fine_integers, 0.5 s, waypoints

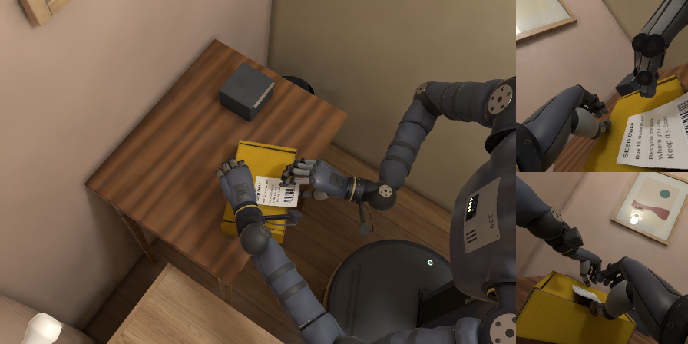R 482 -89 116, 82 6 -57, 58 -10 81, 39, tips 15 16 124, 21 70 125, 4 71 125, -12 71 122, -27 73 109. L 616 -105 99, 30 -55 -78, -38 69 -62, 11, tips 17 -34 125, 21 -60 125, 4 -60 125, -12 -61 122, -28 -63 110. Base. Camera 493 411 1264, 6 -41 -91, -98 -21 3
48173,-8910,11606,17331,16108,9607,3928,1511,1625,12398,2078,7024,12526,430,7083,12485,-1242,7146,12163,-2722,7339,10925,61601,-10464,9915,-6993,27322,-9544,1145,1720,-3373,12452,2094,-6031,12541,397,-6004,12501,-1234,-6139,12166,-2757,-6316,10957,0,0,0

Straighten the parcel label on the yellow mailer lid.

47352,-8727,11592,17346,16122,9591,3712,1514,1912,12411,2075,7041,12524,433,7101,12482,-1240,7164,12160,-2716,7367,10924,61817,-10267,9053,-6994,27354,-9394,2745,781,-1787,12651,2093,-6048,12546,398,-6020,12508,-1234,-6088,12163,-2764,-6310,10959,1,0,0
